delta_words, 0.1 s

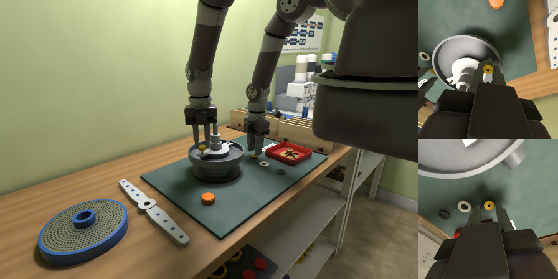R 164 354 800, 0 100 0, -45 -1 89, 36. L -31 271 670, 0 100 0, -100 0 -8, 23. Base. Camera 1266, -1 36 93, 100 3 0

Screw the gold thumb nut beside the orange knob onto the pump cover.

R left 1 away 1 tipaway 0 L down 1 away 1 tipaway 0 close 10 B500500500
